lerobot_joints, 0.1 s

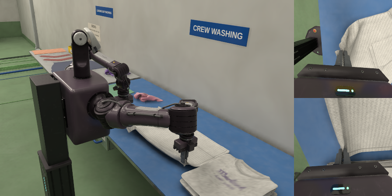R joints 114 63 -125 113 -74 5 48, 422 -305 875, -1 0 -100, 100 -1 -1, 3. L joints 121 51 -119 132 -74 12 77, 361 188 930, 0 0 -100, 100 -1 0, 3. Torso joints 688. Base. Camera -306 -1031 1629, 52 76 -39, 83 -56 2
{"right_j1.pos": 114.0, "right_j2.pos": 62.9, "right_j3.pos": -125.1, "right_j4.pos": 113.4, "right_j5.pos": -73.9, "right_j6.pos": 4.6, "right_j7.pos": 48.4, "right_grip.pos": 3, "left_j1.pos": 121.3, "left_j2.pos": 50.6, "left_j3.pos": -119.3, "left_j4.pos": 131.5, "left_j5.pos": -74.0, "left_j6.pos": 11.7, "left_j7.pos": 77.2, "left_grip.pos": 3, "t1.pos": 688.0, "forward.pos": 0.0, "left.pos": 0.0, "turn_left.pos": 0.0}

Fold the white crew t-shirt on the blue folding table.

{"right_j1.pos": 114.8, "right_j2.pos": 61.8, "right_j3.pos": -124.4, "right_j4.pos": 111.9, "right_j5.pos": -74.7, "right_j6.pos": 6.1, "right_j7.pos": 48.0, "right_grip.pos": 1, "left_j1.pos": 124.7, "left_j2.pos": 48.3, "left_j3.pos": -120.5, "left_j4.pos": 127.2, "left_j5.pos": -73.7, "left_j6.pos": 15.8, "left_j7.pos": 74.7, "left_grip.pos": 1, "t1.pos": 687.0, "forward.pos": -0.2, "left.pos": -0.1, "turn_left.pos": 0.0}
